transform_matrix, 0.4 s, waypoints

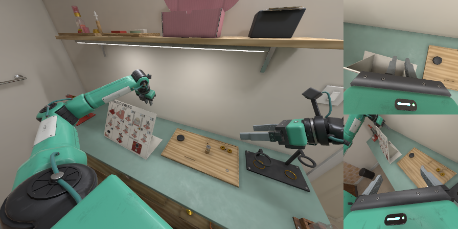R 510 -16 385, 13 81 -58, 91 -33 -25, 110. L 592 549 277, 37 21 -91, 17 -97 -15, 24. Base. Camera 127 51 658, 67 45 -58, 56 -83 0
right matrix: 0.390 0.911 0.131 0.510 0.493 -0.327 0.807 -0.016 0.778 -0.250 -0.576 0.385; gripper: 0.110
left matrix: 0.913 0.174 0.370 0.592 0.100 -0.973 0.210 0.549 0.396 -0.155 -0.905 0.277; gripper: 0.024
base: 0.000 0.000 0.000

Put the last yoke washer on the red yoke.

right matrix: 0.390 0.912 0.131 0.510 0.493 -0.327 0.807 -0.016 0.778 -0.250 -0.576 0.385
left matrix: 0.914 0.132 0.383 0.606 0.095 -0.989 0.113 0.406 0.394 -0.067 -0.917 0.238
